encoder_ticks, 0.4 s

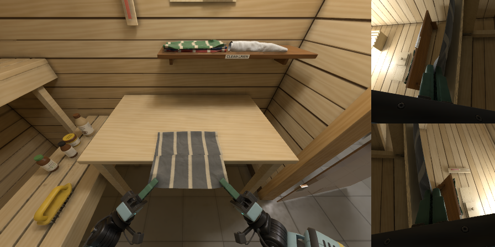R joints 34 53 -57 114 -130 -39 -126, 408 -137 800, 68 67 30, -41 2 91, 2. L joints 8 18 -13 114 -41 33 128, 408 112 801, 67 -68 30, 41 0 -91, 2. Torso joints 354. Base. Head 0 42. Camera 216 0 1262, 74 0 -67, 0 -100 0
2436,2653,1395,3348,564,1604,611,2,2143,2254,1895,3347,1587,2420,3509,2,354,0,0,2048,2047,2525

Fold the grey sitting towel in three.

2423,2743,1448,3493,712,1770,624,0,2180,2467,1798,3496,1564,2194,3748,0,354,0,0,2048,2046,2525
